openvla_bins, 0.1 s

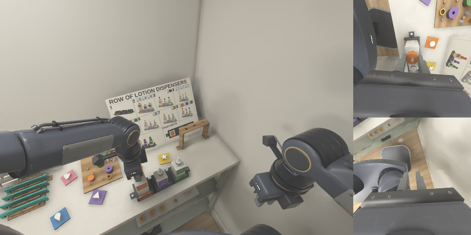R 231 219 432, 0 72 69, 99 -12 12, 20. L -140 198 579, 0 72 69, -31 -66 69, 31. Base. Camera 697, 0 -72 -69

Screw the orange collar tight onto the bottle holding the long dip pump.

128 128 128 128 128 128 46 128 128 128 128 128 128 49 128 128 128
